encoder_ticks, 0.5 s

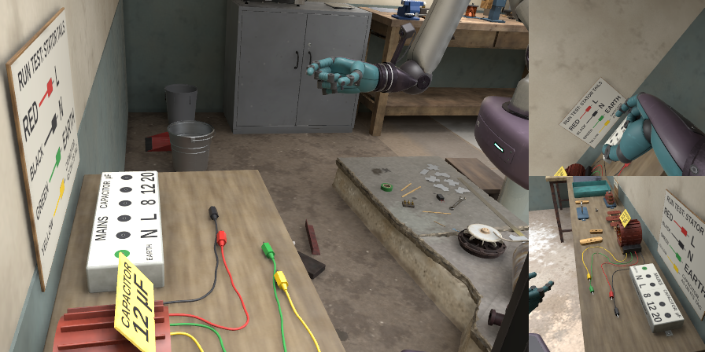R joints 71 51 21 127 -82 -74 88, 445 -97 273, 48 88 -3, 88 -47 6, 37, tips 15 11 124, 15 82 125, 6 43 74, -10 40 66, -21 39 60. Torso joints 759. Camera 491 869 509, 6 -90 -44, -99 -10 7
2853,2628,2290,3489,1110,1211,3052,37,15,11,124,15,82,125,6,43,74,-10,40,66,-21,39,60,759

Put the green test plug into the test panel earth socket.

2695,2598,2318,3519,1291,1358,2751,17,15,23,124,16,68,125,6,43,74,-10,40,66,-21,39,60,759
